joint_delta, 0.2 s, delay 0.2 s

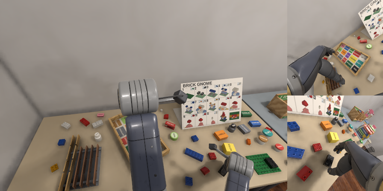R joints 46 -6 -4 102 -12 -60 19, 340 -460 56, 0 0 -100, 53 -85 0, 65, tips 15 7 124, 24 87 125, 6 86 125, -10 41 66, -22 39 59. L joints -82 65 46 103 -67 -98 -1, 426 -49 381, 0 0 -100, -100 0 0, 96, tips 15 12 123, 21 -106 124, 4 -106 125, -13 -107 122, -28 -104 102. Torso joints 650. Base. Camera 116 -15 760, 75 -12 -65, -15 -99 0

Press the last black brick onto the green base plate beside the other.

R500497502484502520497500t500501500i500500500m500500500r500500500l500500500 B500500500
